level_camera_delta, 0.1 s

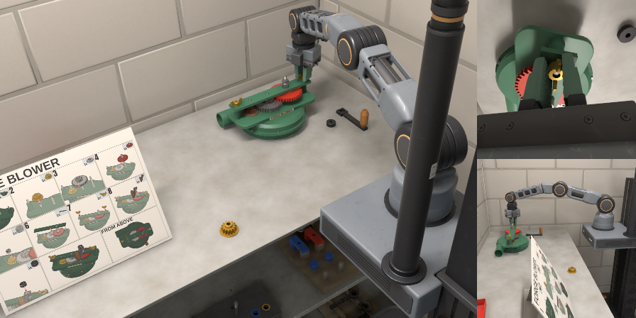R 144 883 1531, 0 100 0, 81 0 -59, 16. Base. Camera 1015, -4 62 78, 100 7 0

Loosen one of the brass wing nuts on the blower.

R500499499500447500484 B500500500
